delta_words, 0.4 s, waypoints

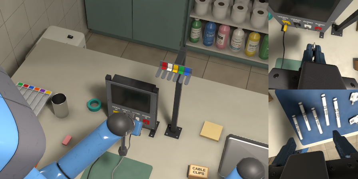R 317 1179 536, 0 100 0, 89 0 -47, 94. L -6 1153 832, 20 80 56, 94 0 -35, 10. Base. Camera 2161, 0 75 66, 100 0 0

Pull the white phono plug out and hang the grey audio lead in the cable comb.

R away 1 L right 35 up 130 near 47 tipaway 21 tipright 7 close 10 B500500500
